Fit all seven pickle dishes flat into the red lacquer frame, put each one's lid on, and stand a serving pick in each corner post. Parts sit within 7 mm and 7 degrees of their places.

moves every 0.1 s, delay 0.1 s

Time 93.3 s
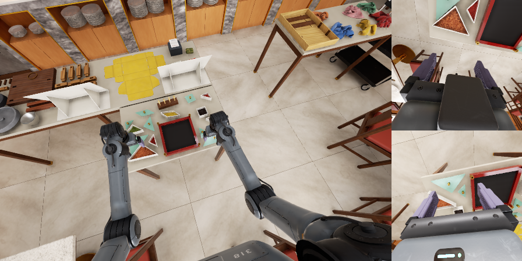C567 R524707330500600500404500471094e558650246 L415693309500600500596500529094e439646222 E483567

hold
B500500503
B502499510
B504498520
B505498530
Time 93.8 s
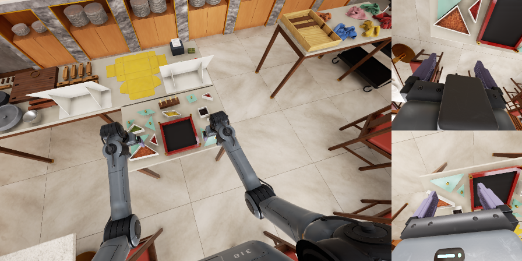C567 R523707330500600500405500470094e558650246 L414693308500600500595500530094e439646222 E483567

B507497540
B509496549
B510495556
B511495562
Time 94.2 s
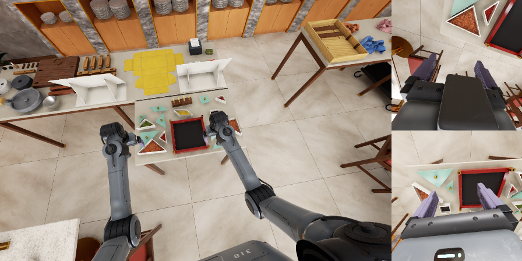C566 R521708331500600500405500468094e558651246 L413694306500600500595500532094e440647221 E483567

B512495568
B513495573
B514495576
B514494579
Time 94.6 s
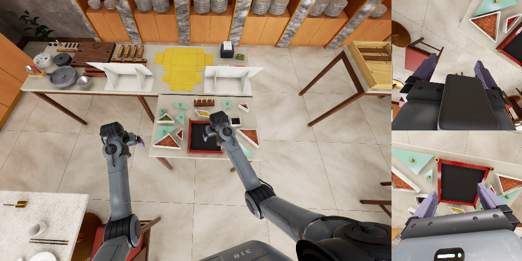C567 R522706331500600500405500469094e558649246 L413692308500600500595500531094e439645223 E483567

B514494579
B514494578
B514495576
B513495574
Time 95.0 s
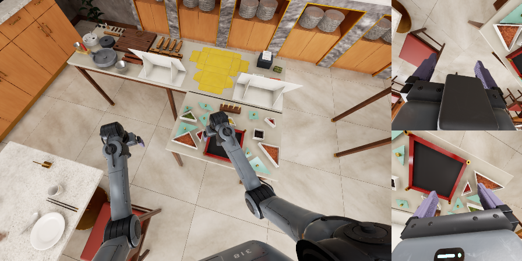C566 R521706331500600500405500468094e559650246 L413692306500600500595500532094e440646221 E483567

B512495569
B511495563
B510496556
B508496548
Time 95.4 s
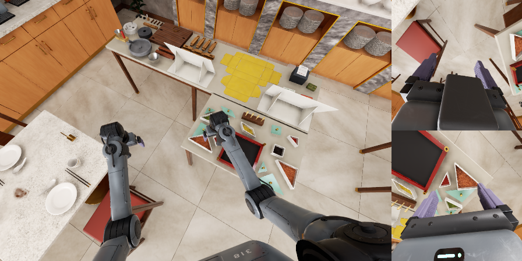C567 R525707330500600500405500468094e562650245 L417693306500600500595500532094e443646221 E483567

B507497540
B506498531
B504498521
B502499511
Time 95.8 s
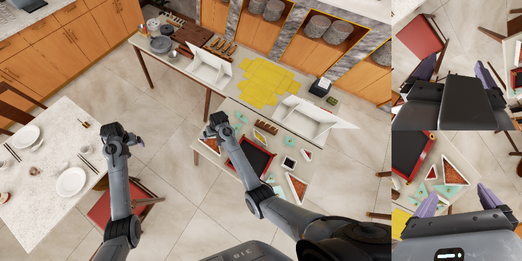C567 R527707328500600500404500471094e561650244 L418693307500600500596500529094e442646220 E483567

hold
hold
hold
hold
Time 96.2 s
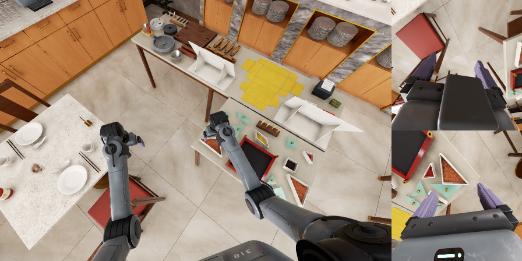C566 R525707329500600500404500471094e559650245 L416693309500600500596500529094e440646222 E483567

hold
E498500
E482497
E453491
E418485
E391480
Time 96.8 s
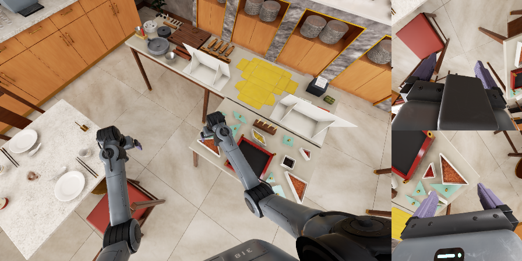C567 R524707329500600500405500468094e561650246 L416693304500600500595500532094e443646218 E479566

E378477
E383478
E405482
E440489
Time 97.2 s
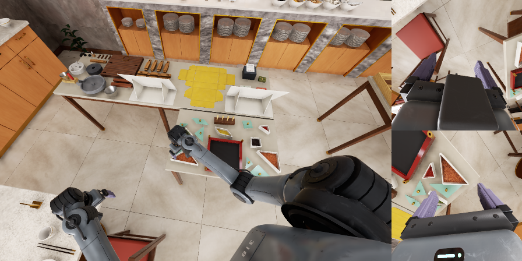C561 R476703324500600500430500429094e546647266 L390689254500600500570500571094e452642189 E451561

hold
hold
hold
hold
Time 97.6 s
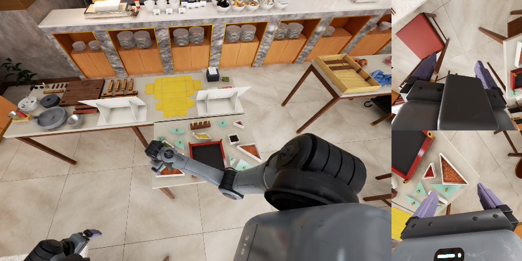C558 R455708320500600500452500412094e538651283 L392694228500600500548500588094e470647183 E439558

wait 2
R500500500500500500460 L498497502
R500500500500500500460 L493492504501500502500
R500500500500500500460 L484480509502500504500
R500500500 L476469513503500506500
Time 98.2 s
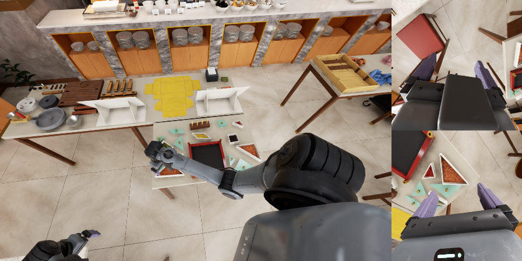C558 R455708319500600500453500412094e538651283 L391693228499600501547500588094e469647183 E439558

L469461518504500508500
R500500500500500500460 L467457520505500508500
R500500500500500500460 L466456520505500508500
R500500500500500500463 L465456520505500509500
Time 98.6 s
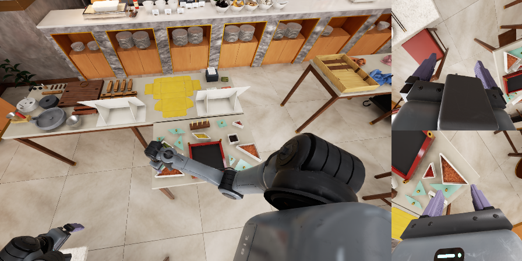C558 R455708319500600500453500412057e538651283 L378677235488599506547500588094e461642187 E439558

L465455520505500509500
R500500500 L466455520505500509500
L466455520505500509500
L465456520505500509500
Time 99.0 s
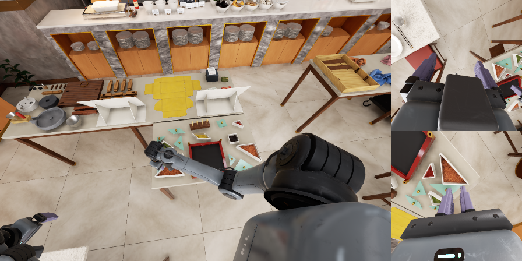C558 R455708319500600500453500412020e538651283 L363657244475596513547500588094e451633194 E439558

L465455520505500509500
L466455520504500509500
L469459518504500508500
L473465515504500507500
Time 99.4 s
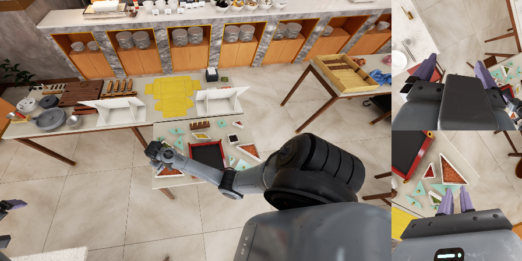C558 R455708319500600500453500412020e538651283 L347637253463591520547500588094e440621199 E439558

L482476510503500505500
L491487506
L497496502501500501500
hold
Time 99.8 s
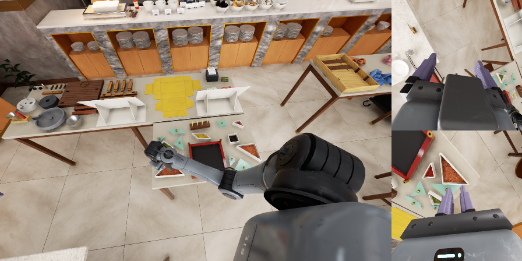C558 R455708319500600500453500412020e538651283 L339626257457587523547500588094e436612202 E439558

hold
hold
hold
R497499501501498500500
R491495503503494502500
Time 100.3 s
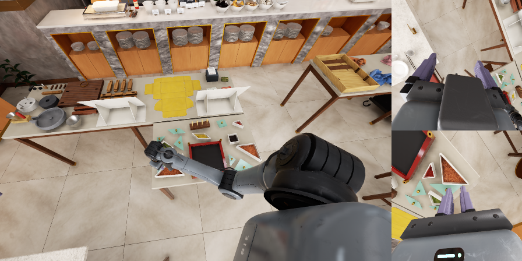C558 R455708319500600500453500412020e538651283 L339626257456587524547500588094e436612202 E439558

R482490507505488504500
R473484509508482505500
R464478511511475505500
R458473512514469506500
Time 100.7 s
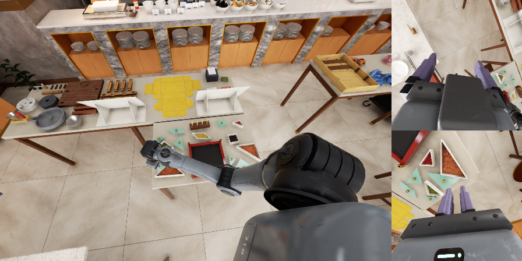C558 R447704322494600507468505405020e535650287 L339626257456587524547500588094e436612202 E439558

R452469513517464506500
R450466511521459505500
R449463509523455503500
R451462507526451501500e483479533
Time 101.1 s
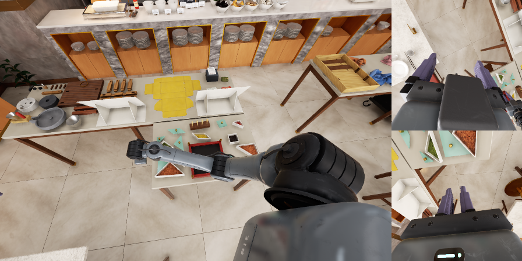C558 R427691327477594526520530407020e528645300 L339626257456587524547500588094e436612202 E439558

R454463506528449498500
R461469506530448494500
R469474509532447490500 L500500501
R478482511532448486500
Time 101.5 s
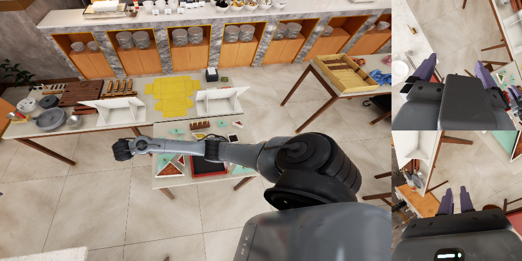C558 R407675329455581537575557466020e521634315 L339626257456587524547500588094e436612202 E439558

R486492510529450485500e490462536
R492504507524453485500e492463531
R497513504518457486500e492465524
R503519503514460486500e493467520
